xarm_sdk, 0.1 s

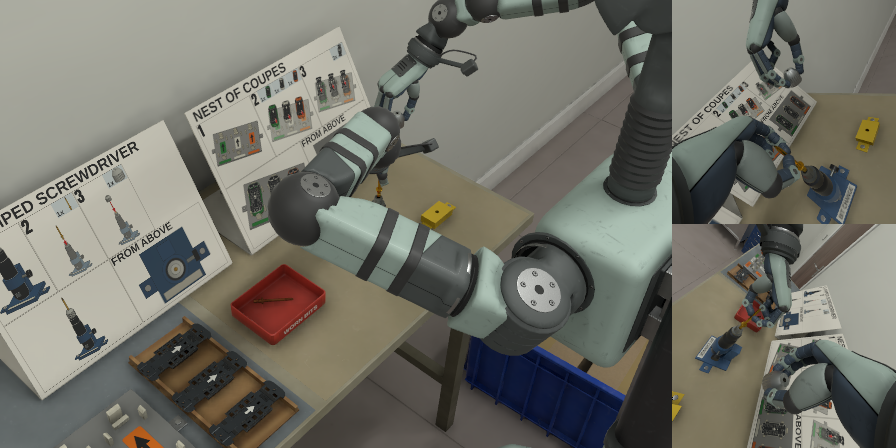R 533 -108 242, 1 0 -100, 36 93 0, 21, tips 12 22 104, 20 55 105, 5 55 106, -8 37 47. L 480 2 197, -6 -25 -97, -91 42 -5, 0, tips 15 -30 90, 16 -44 92, 5 -38 54, -8 -35 48. Base. Camera -213 866 1114, 50 -54 -68, -73 -68 1
right.set_servo_cartesian([533.2, -108.5, 242.1, 179.8, 0.3, 158.8])
right.set_gripper_position(218)
right.move_thumb(12.3, 21.8, 104.3)
right.move_index(19.9, 54.8, 105.2)
right.move_middle(4.7, 55.3, 105.8)
right.move_ring(-8.3, 36.5, 47.1)
left.set_servo_cartesian([479.7, 2.0, 197.1, -177.1, -14.7, -115.4])
left.set_gripper_position(0)
left.move_thumb(14.6, -30.5, 90.1)
left.move_index(16.3, -43.9, 91.8)
left.move_middle(5.3, -37.5, 53.7)
left.move_ring(-8.3, -35.4, 48.2)
base.move(0.0, 0.0, 0.0)

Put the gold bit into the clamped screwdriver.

right.set_servo_cartesian([533.2, -108.5, 242.2, 179.8, 0.4, 158.8])
right.set_gripper_position(59)
right.move_thumb(13.4, 34.0, 101.2)
right.move_index(18.8, 48.8, 103.6)
right.move_middle(4.7, 48.8, 103.3)
right.move_ring(-8.3, 36.6, 47.1)
left.set_servo_cartesian([479.3, 2.2, 193.9, -176.8, -14.5, -115.4])
left.move_thumb(14.8, -33.8, 89.0)
left.move_index(16.7, -40.6, 89.3)
left.move_middle(5.3, -37.5, 53.6)
